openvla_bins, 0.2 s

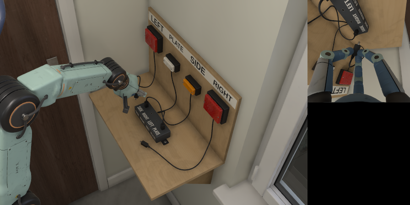R -74 -41 1312, 23 19 95, -88 -37 29, 5, tips 0 -23 145, 6 1 147, -4 1 147. Base. Camera 1109, 0 -68 -73

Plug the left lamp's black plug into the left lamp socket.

139 123 119 150 147 134 56 128 128 128 128 128 128 128 128 128 128 128 128
